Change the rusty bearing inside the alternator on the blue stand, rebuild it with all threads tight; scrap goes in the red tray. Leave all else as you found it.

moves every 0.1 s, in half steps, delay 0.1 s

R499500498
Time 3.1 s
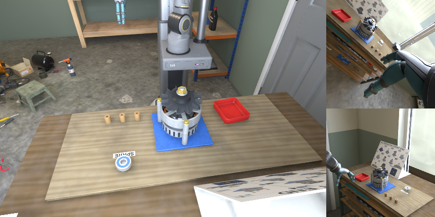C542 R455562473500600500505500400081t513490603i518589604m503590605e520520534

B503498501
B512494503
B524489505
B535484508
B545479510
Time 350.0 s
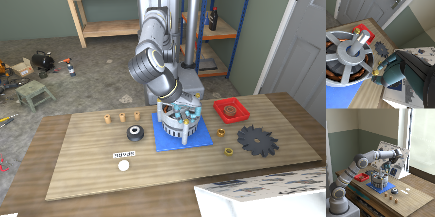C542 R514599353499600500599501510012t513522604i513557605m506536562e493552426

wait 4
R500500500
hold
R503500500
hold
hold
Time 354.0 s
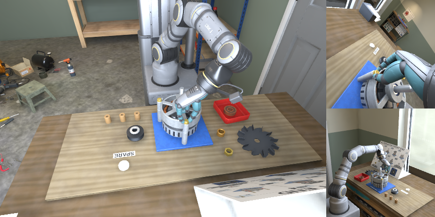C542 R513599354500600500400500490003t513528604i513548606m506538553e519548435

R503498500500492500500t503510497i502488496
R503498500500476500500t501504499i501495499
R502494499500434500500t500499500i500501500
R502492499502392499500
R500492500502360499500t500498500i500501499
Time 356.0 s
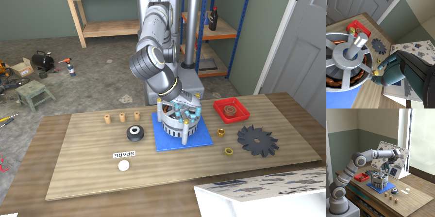C542 R514599353499600499600501503012t513522604i513557605m505536563e495549430

hold
R498500501
hold
R498500501502498499500t500502500i500499500
R498500501502488499500t500504500i500497500
R498500501500478500500
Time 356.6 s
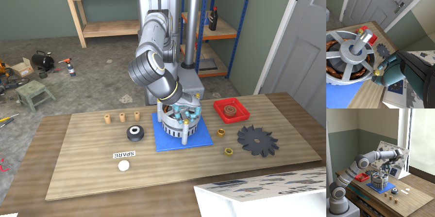C542 R514599353500600500599500514012t513522604i513557605m505536563e494553424

R499500498500480500500t500503500i500496500
Rt500503500i500496500
R500498500500498500500t500503500
R500498500500508500500t500503500i500496500
R498498501500520500500t500503500i500496500
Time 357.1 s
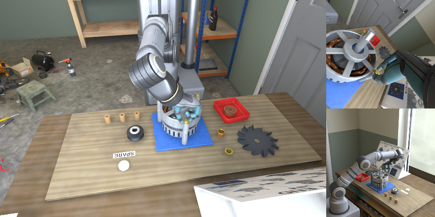C542 R514599353500600500597500524004t513527604i513552605m505536563e494556422

R498500501500538500500t500499500i499500500
R498500501500574500500t500505498i500495498m500500499
R498498501500614500500t501510497i502491497m501500497
R498498501500642500500t501513496i502488496
R498496501498654501500i502489496m500500497
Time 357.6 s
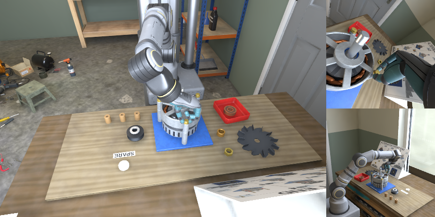C542 R514599353500600501599500489002t512528604i513550605m505536562e494548431

R497496500498652501500t502513496i501488496m500500497
R499494498498644501500t503513496
R499494498497634500500i502488496m500500497
R499496498497626500500
R499496498496620501500
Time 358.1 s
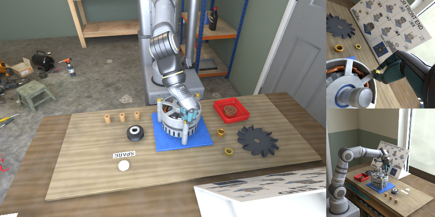C542 R514599354500600502542502409001t513530604i513550605m505536557e500537452

R499496498497620502500t502511496i502487495m500500498
R499496498497622502500
R499496498498630504500
R497496500498642504500m500501498
R497496500498654504500
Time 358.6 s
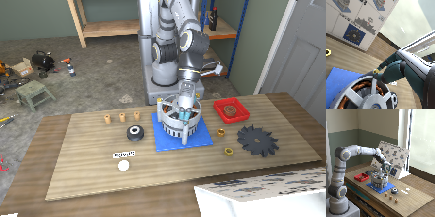C542 R514599354502600502460502408001t513530604i513550605m505536555e505536454

R497496500499660506500
R500496500499644506500
R500498500499598506500
hold
hold
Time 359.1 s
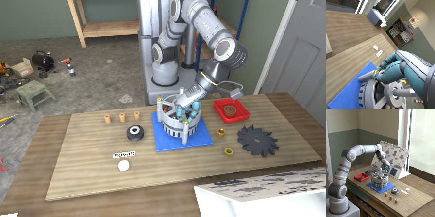C542 R514599354501600500401501483002t513528604i513549605m505537553e518547436

hold
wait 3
R498496501
R496496501
hold
hold
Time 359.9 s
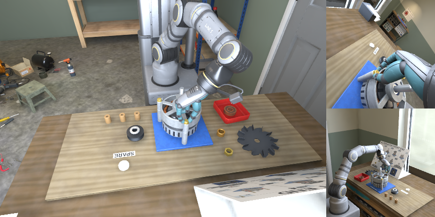C542 R514599354500600500400500490002t513528604i513549605m505537553e519548435

R497496500500492500500t501508498i501494498
R497496500500476500500t500502500i500499500
R497492500500436500500t500499500i500501500
R497490500502392499500t500499500i500502500
R498490501502360499500t500499500i500502500
R498492501500348497500t500499499i500503500
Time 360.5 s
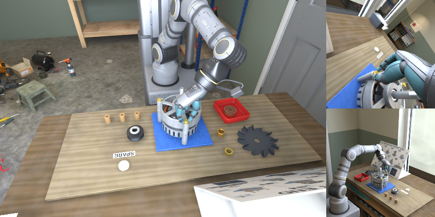C542 R513598353500600500407500464006t513525605i513550605m505537553e515543441

R500494500499352498500t500497499i500504500
R499496498499362498500m500500501
R500496497497372500500i500503500m500499504
R500496497497378500500i499502500m500499506
R500496497496380498500i499502500m500499506
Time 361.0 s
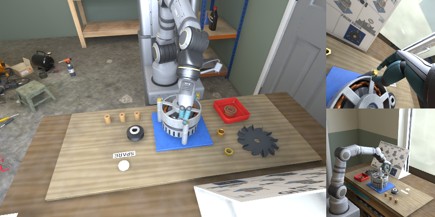C542 R513598354500600502480502402011t513523604i513554605m505537554e503536455

R500498497498376497500m500499503
R500500497498366497500t500500501m500500503
R500500497499356496500
R500500497498348494500
R500502497498342494500m500501501
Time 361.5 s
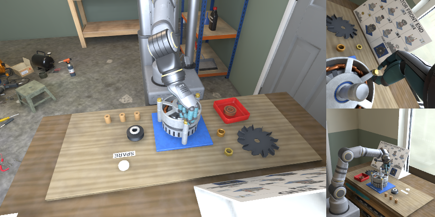C542 R513598354498600502562503422012t513522605i512557605m506536561e499538449

R500504497500340493500m500501501
R499506498501366494500
R498506501502412496500
hold
hold
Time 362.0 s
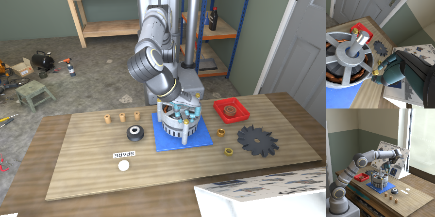C542 R513598353500600500600500507012t513522605i512557605m506537562e494552426

R500500500
hold
hold
R502500499500488500500t500504500i500498501
R502502499500478500500t500506500i500496501
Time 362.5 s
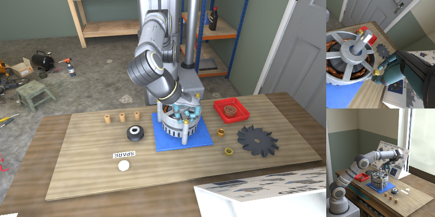C542 R514599353500600500599500514012t513522605i512557605m506537562e493553424

R502502499500478500500t500506500i501495500
Rt500506500i501493500
R500500500500498500500t500506500i501493500
R500500500500506500500t500500499i501494500
R500500500500520500500t500505498i500495498
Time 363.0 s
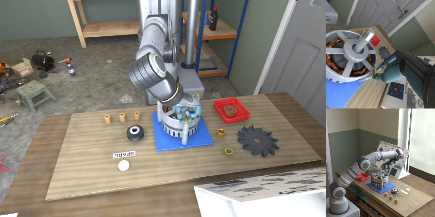C542 R514599353500600500597500524003t513528605i513551606m506537562e494556422

R500500500500538500500t501511496i501491496m500500498
R497500500500576500500t501517494i502487494m500500497
R497498500498614501500
R498498501498642501500t502516495m500500497
R500496500498654501500t502515495
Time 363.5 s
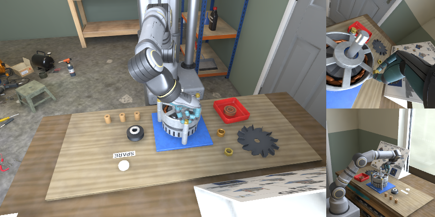C542 R514599353500600501599500489002t512529604i513549605m506537560e494548431

R500496500499652498500m500500497
R499496498497644500500
R499496498497634500500
R499496498497624500500t504515495m500500498
R499496498497618500500
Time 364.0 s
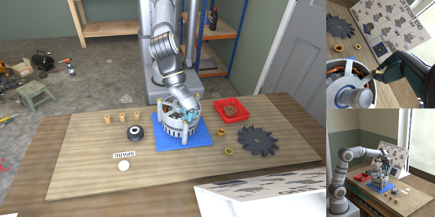C542 R514599354500600502541502409001t511529604i513550605m506537556e500536452

R500496497498618501500
R499496498497624502500m500500498
R499496498498632504500
R499496498496644505500e563528444
R499496498499652506500
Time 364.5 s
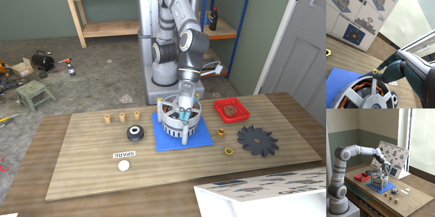C542 R514599354502600502460502409001t512530604i513550605m506537554e505536454

R499496498499658506500
R499496498499642506500
R500498500499598506500
hold
hold
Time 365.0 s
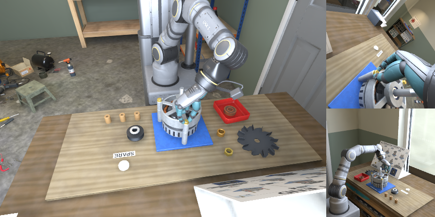C542 R514599354501600500402501483002t512529605i513549605m506537553e519547437

hold
hold
R500498500500492500500t504513496i502489496
R500496500500478500500t502505499i501495499
R499494498502438499500t500499500i500501500
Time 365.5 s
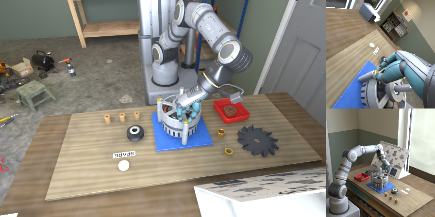C542 R514599354500600500401500490002t512529605i513549605m506537553e520549435

R499492498502400499500
R499492498502370499500t500498500i500501500
R497492500500358500500t500498500i500502500
R497494500500358500500t500496500i500504500
R497496500499360498500t500495499i500506499m500499504
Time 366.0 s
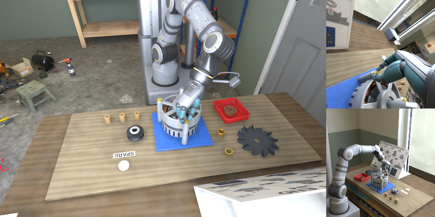C542 R514598353501600501427501432006t512526605i513552606m506537553e511539448

R499498498499368498500i499504500
R500498497499374498500t500498500m500500505
R498500497497378500500m499500505
R498502497498376497500m499500505
R498504497498380497500
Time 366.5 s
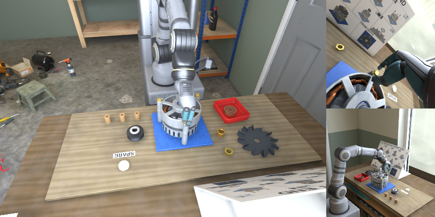C542 R514598354499600502510502400013t512521605i512557606m506536559e502536455

R499502496496410495500
R502500496
hold
hold
hold
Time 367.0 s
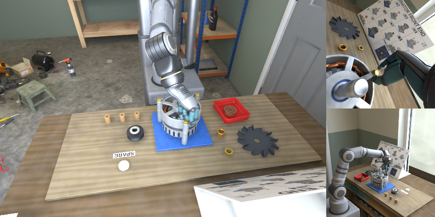C542 R514599353500600500561500421013t512521605i512557606m505536562e499538449

hold
R498500501500488500500t501506500i501494500
R500500503500476500500
R501500502500476500500t500506500i500494500
R501500502t500506500i500494500
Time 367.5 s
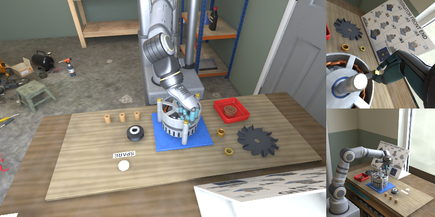C542 R514599354500600500567500426006t513526605i513553606m505536562e499538448

Rt500506500i501494500
Rt500502499i500496499
R500500500502504499500t501508497i502492497m500500499
R500502500500508500500t501514495i502486494m500500497
R500500500500514500500t502518494i503483493
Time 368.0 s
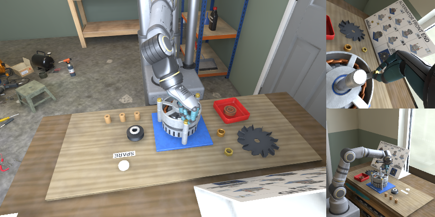C542 R514599354500600500569500428002t513528605i513550606m505536562e499538447

R500498500500522500500m500500497
R500498497500550500500t502517493m500500497
R499496496500584500500
R499496496500608500500m500500497
R498496497500616500500
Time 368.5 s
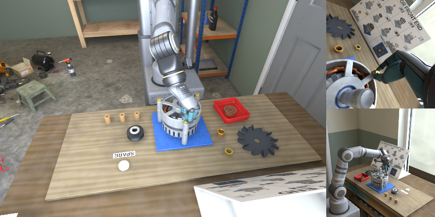C542 R514599354500600501543501410001t512529604i513549605m505537557e500537451

R498496497498618501500
R497498500498622501500t503517494m500500498
R497500500497628502500
R497500500497630502500
R497500500496626505500i503483493m500501498
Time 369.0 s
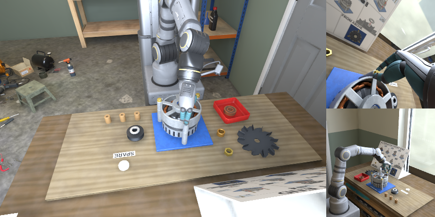C542 R514599354501600502462502408001t512530604i513549606m505537554e505536454

R497500500498616504500
R498500501498600504500
R498500501500574503500
R498500501500544500500
R498500501500520500500
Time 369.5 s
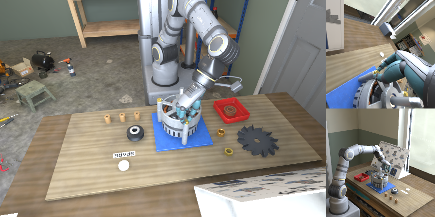C542 R514599353500600500411500454002t511529604i513549605m505538553e514542444

hold
Rt506517494
hold
R498500501500506500500
R498500501502534499500
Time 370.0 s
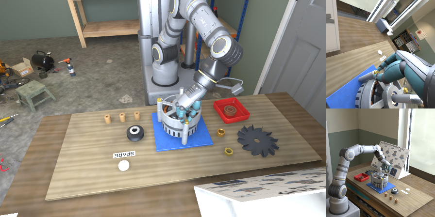C542 R514599353500600500409500459002t511529604i513549605m505538553e516543442

R498500501502562499500
R500500503503560500500
R500500503501540502500
Rt507517494
hold
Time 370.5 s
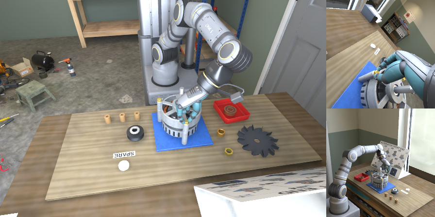C542 R514599353500600500401500489002t510529604i514549605m505538553e519548435

hold
hold
R498498501
Rt508517494
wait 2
R498498501500500500500
Rt509517494i502484494
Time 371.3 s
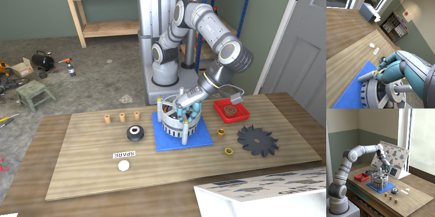C542 R514599353499600500401500490002t511529604i514549605m505538553e520549434

hold
hold
Rt506513496i502489496
R498500501t502504499i501497499
R498502501t500499500i500501500
Rt500499500i500501500
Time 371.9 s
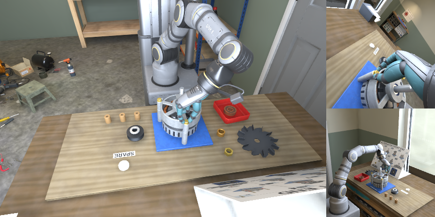C542 R514599353499600500401499490003t511528605i514549606m505538553e520549435

Rt500498500i499502500
R500500500t500498500i499502500
Rt500494500i499506500m500500502
Rt501496500m500499504
Rm500498505
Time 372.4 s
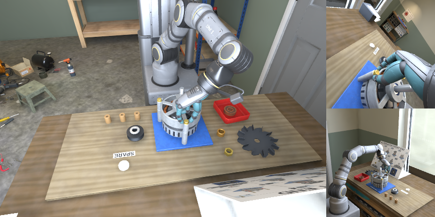C542 R514599354499600500401499490010t511523605i513554606m505538554e520549435

Rm500499505
Rt501500500m500500504
Rm500501503
Rm500501503
Rm500500502
Rm500500502
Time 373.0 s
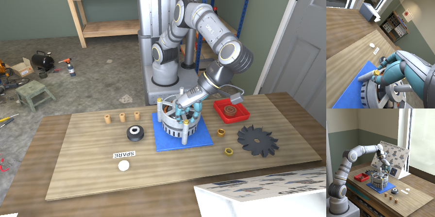C542 R514599354499600500401499490013t512522605i513557606m505537561e520549435

hold
R497492500
R498472501499498498500
R498448501499490498500
R503430508499460498500
R505424514502426499500
R508432521502396499500
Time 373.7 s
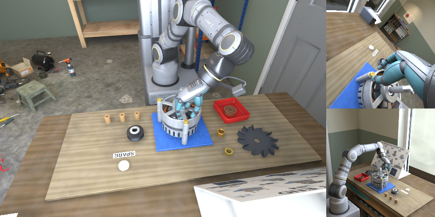C542 R514593354500600500401500484012t512522605i513557606m505537562e518547437

R509444526500378500500
R511454529500370500500
R511460529500368500500
R511466529500368500500
R510472527499370498500
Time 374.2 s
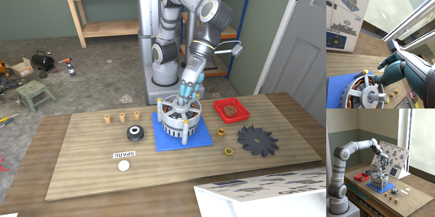C542 R516582359500600501443501418012t512522605i513557606m505537562e506536457

R510478527499370498500
R509484526499370498500
R509490526499368498500
R510494527500368497500
R515494531500366497500
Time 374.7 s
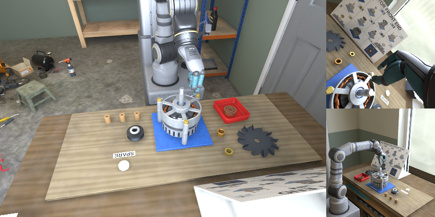C542 R518578365499600501530501405012t513522605i513557606m505537562e498534466

R519498540499372496500
R526506553499392496500
R530522565499416496500
R529548568502440499500
R527568564503458498500
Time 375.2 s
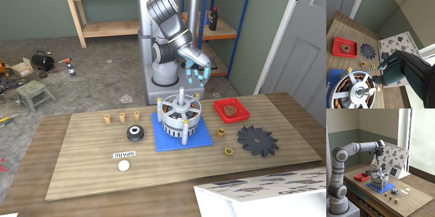C542 R522578374499600499590500456012t513522605i513557606m505537562e500535461

R522572551504470499500
R515560538502480499500
R509538523
R504518512500494500500
hold
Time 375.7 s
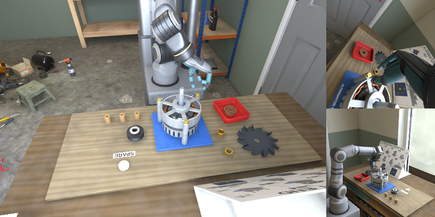C542 R527590384500600500597500477012t513522605i513557606m505537562e498534464

hold
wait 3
R500502497
hold
hold
hold
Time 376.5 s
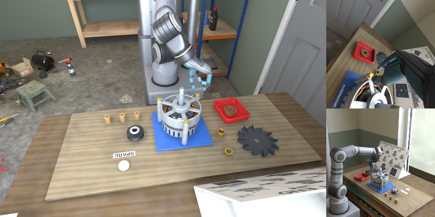C542 R527591384500600500597500478012t513522605i513557606m505537562e498534464

R499500498500496500500
R499508498502472499500
R499516498502446499500
R500526497502422499500
R500530497500416500500
